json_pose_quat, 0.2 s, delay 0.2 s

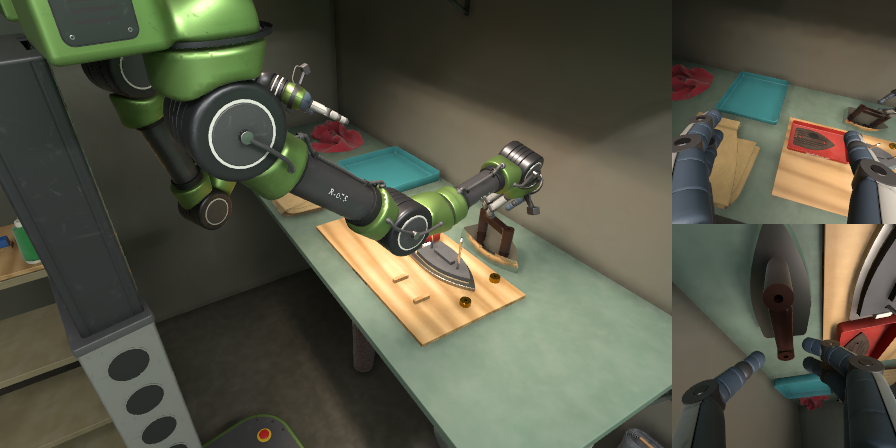R 808 -184 1038, 17 47 -87, -94 33 0, 40, tips 0 -29 146, 12 28 147, -12 28 147. L 550 223 1259, 82 0 -58, 0 -100 1, 126, tips 0 75 145, 12 -74 147, -12 -74 147. Base. Camera -109 -708 1646, 49 68 -55, 79 -61 -4
{"right": {"position": [0.808, -0.184, 1.038], "rotation": [0.211, -0.557, 0.789, 0.150], "gripper": 0.040, "thumb": [0.000, -0.029, 0.146], "index": [0.012, 0.028, 0.147], "middle": [-0.012, 0.028, 0.147]}, "left": {"position": [0.550, 0.223, 1.259], "rotation": [0.003, 0.888, 0.002, 0.460], "gripper": 0.126, "thumb": [0.000, 0.075, 0.145], "index": [0.012, -0.074, 0.147], "middle": [-0.012, -0.074, 0.147]}, "base": [0.000, 0.000, 0.000]}

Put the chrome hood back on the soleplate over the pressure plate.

{"right": {"position": [0.808, -0.182, 1.011], "thumb": [0.000, -0.030, 0.146]}}
